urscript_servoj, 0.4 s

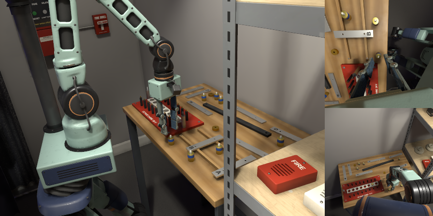R joints -13 0 -10 142 1 38 66, 308 17 78, 0 1 -100, -90 -44 0, 38. Torso joints 336. Base. Camera 109 -840 577, 19 88 -44, 96 -25 -10
servoj([-0.2196, 0.0008, -0.1668, 2.4713, 0.0125, 0.6682, 1.1553])
rq_move(185)
set_torso([0.336])
set_base([0.000, 0.000, 0.0000])

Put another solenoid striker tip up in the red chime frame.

servoj([-0.2222, 0.0131, -0.1637, 2.4755, 0.0049, 0.6515, 1.1670])
